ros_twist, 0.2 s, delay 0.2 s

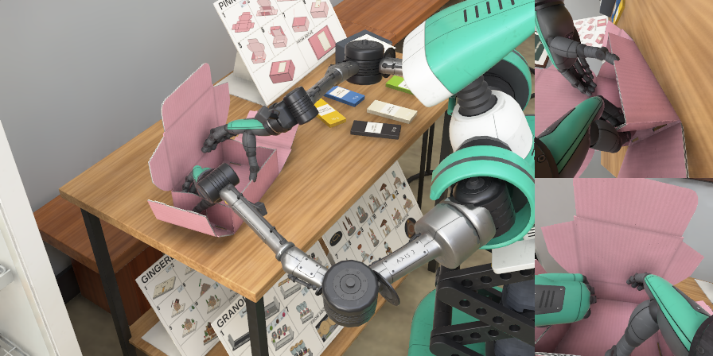R 660 53 83, 34 36 -87, 88 -44 16, 96, tips 11 -22 117, 20 114 119, 4 115 119, -12 116 116, -28 113 96. L 704 146 29, 55 -2 -83, -1 100 -3, 0, tips 14 -39 124, 24 -52 125, 4 -51 124, -12 -51 120, -28 -50 109. Base. Camera 213 1254 1040, 22 -75 -62, -97 -24 -6

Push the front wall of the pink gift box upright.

right_twist: {linear: {x: 0.000, y: 0.000, z: 0.000}, angular: {x: 0.00, y: 0.00, z: 0.00}}
right_gripper: {position: 0.096}
right_thumb: {thumb_x: 0.000, thumb_y: 0.000, thumb_z: 0.000}
right_index: {index_x: 0.000, index_y: 0.000, index_z: 0.000}
right_middle: {middle_x: 0.000, middle_y: 0.000, middle_z: 0.000}
right_ring: {ring_x: 0.000, ring_y: 0.000, ring_z: 0.000}
right_little: {little_x: 0.000, little_y: 0.000, little_z: 0.000}
left_twist: {linear: {x: 0.002, y: 0.021, z: 0.009}, angular: {x: -0.02, y: 0.02, z: -0.20}}
left_gripper: {position: 0.000}
left_thumb: {thumb_x: 0.003, thumb_y: 0.010, thumb_z: 0.006}
left_index: {index_x: -0.003, index_y: -0.009, index_z: 0.004}
left_middle: {middle_x: 0.000, middle_y: 0.000, middle_z: 0.000}
left_ring: {ring_x: 0.000, ring_y: 0.000, ring_z: 0.000}
left_little: {little_x: 0.000, little_y: 0.000, little_z: 0.000}
cmd_vel: {linear: {x: 0.000, y: 0.001}, angular: {z: 0.00}}
